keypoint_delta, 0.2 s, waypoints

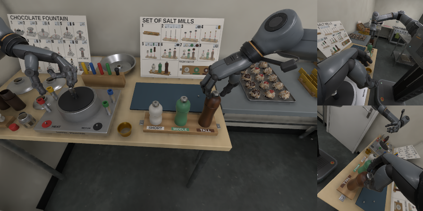R 191 346 358, 0 100 1, -100 0 -3, 29, tips 17 24 123, 26 70 125, 6 69 124, -13 42 60. L -293 284 326, 32 70 -64, -90 0 -44, 56, tips 16 -10 124, 27 -83 125, 6 -83 124, -13 -40 67. Base. Head 0 49. Camera 1397, 0 75 66, 100 0 0

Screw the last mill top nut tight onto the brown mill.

R499500501499501524503501476t500499500i500501500m500501500r500499505 L499500500505500502497500498t500501500i500500500m500500500r500500500 B500500500
